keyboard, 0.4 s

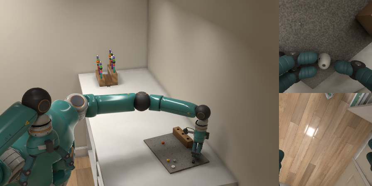R -261 606 731, -1 100 0, 72 0 69, 126, tips 0 -75 146, 12 74 147, -12 74 147. L 291 955 1309, -1 100 0, 41 1 91, 23, tips 0 21 129, 12 -19 131, -12 -19 131. Base. Camera 1772, 0 43 90, 100 0 0

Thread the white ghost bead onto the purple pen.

L> f10
